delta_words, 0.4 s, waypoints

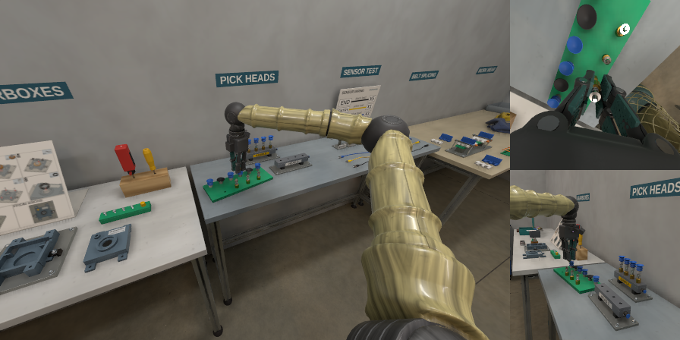R -72 447 704, -1 100 0, 68 1 -74, 14. Camera 1424, 0 55 83, 100 0 0

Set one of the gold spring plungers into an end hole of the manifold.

R right 96 up 22 away 74 tipaway 1 ccw 27 close 14
